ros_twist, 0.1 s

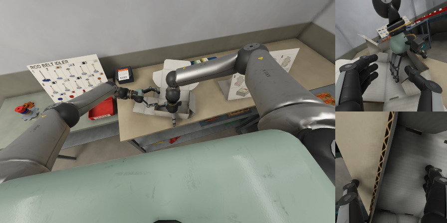R 450 -101 12, 1 1 -100, 100 3 1, 126, tips 0 -83 140, 23 81 142, 0 82 142, -23 82 142. L 531 -18 106, -29 -95 -9, -82 30 -48, 61, tips 0 40 145, 23 -38 147, 0 -38 147, -23 -38 147. Base. Head -11 62. Camera 111 -13 696, 46 -9 -88, -18 -98 0

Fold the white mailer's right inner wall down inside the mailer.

right_twist: {linear: {x: 0.000, y: 0.000, z: 0.000}, angular: {x: 0.00, y: 0.00, z: 0.00}}
right_gripper: {position: 0.126}
right_thumb: {thumb_x: 0.000, thumb_y: 0.000, thumb_z: 0.000}
right_index: {index_x: 0.000, index_y: 0.000, index_z: 0.000}
right_middle: {middle_x: 0.000, middle_y: 0.000, middle_z: 0.000}
right_ring: {ring_x: 0.000, ring_y: 0.000, ring_z: 0.000}
left_twist: {linear: {x: 0.059, y: 0.047, z: 0.045}, angular: {x: 0.40, y: 0.66, z: 0.20}}
left_gripper: {position: 0.065}
left_thumb: {thumb_x: 0.000, thumb_y: 0.000, thumb_z: 0.000}
left_index: {index_x: 0.000, index_y: 0.000, index_z: 0.000}
left_middle: {middle_x: 0.000, middle_y: 0.000, middle_z: 0.000}
left_ring: {ring_x: 0.000, ring_y: 0.000, ring_z: 0.000}
cmd_vel: {linear: {x: 0.000, y: 0.000}, angular: {z: 0.00}}
head: {pan: 0.00, tilt: 0.00}
